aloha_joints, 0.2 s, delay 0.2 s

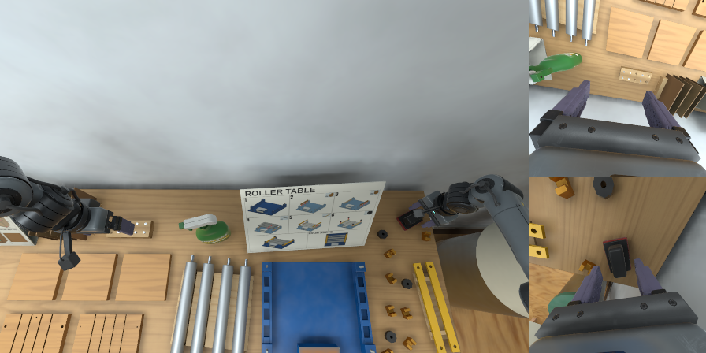R joints 28 49 -43 49 -61 -21 131, 418 -539 79, 0 0 -100, 89 45 0, 58. L joints 39 77 -53 122 -84 -15 131, 329 390 312, 0 0 -100, 0 100 0, 94. Torso joints 706. Base. Head 0 69. Camera 216 0 964, 36 0 -93, 0 -100 0
[0.676, 1.353, -0.926, 2.135, -1.464, -0.270, 2.282, 1.00, 0.494, 0.863, -0.748, 0.849, -1.061, -0.366, 2.287, 0.62, 0.706, 0.000, 0.000, 0.000, 0.001, 1.198]

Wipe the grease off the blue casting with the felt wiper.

[0.676, 1.353, -0.925, 2.135, -1.465, -0.270, 2.282, 1.00, 0.511, 0.822, -0.765, 0.763, -1.023, -0.352, 2.234, 0.62, 0.706, 0.000, 0.000, 0.000, 0.001, 1.198]
